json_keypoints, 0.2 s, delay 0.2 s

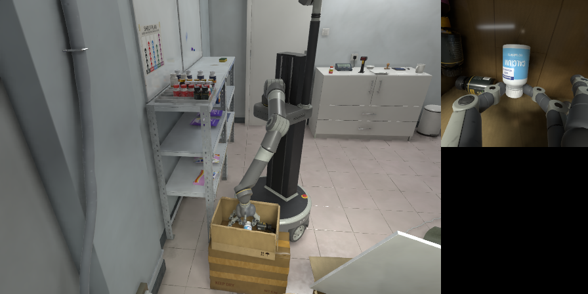R 480 241 428, -20 -5 -98, 67 -74 -10, 31, tips 0 -28 176, 30 113 166, 0 26 178, -30 113 166. Base. Camera 1325 1140 1577, -53 -72 -46, -80 60 -3
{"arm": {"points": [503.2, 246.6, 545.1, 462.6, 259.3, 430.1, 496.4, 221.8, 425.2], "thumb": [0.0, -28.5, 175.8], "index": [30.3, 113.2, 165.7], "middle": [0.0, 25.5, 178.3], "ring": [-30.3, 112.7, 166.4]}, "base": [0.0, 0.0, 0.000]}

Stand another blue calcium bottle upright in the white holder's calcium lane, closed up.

{"arm": {"points": [519.9, 275.3, 624.0, 486.4, 271.6, 507.4, 510.7, 245.2, 506.8], "thumb": [0.0, -24.9, 174.8], "index": [30.3, 110.6, 167.7], "middle": [0.0, 21.3, 176.5], "ring": [-30.3, 110.7, 167.4]}, "base": [0.0, 0.1, 0.000]}
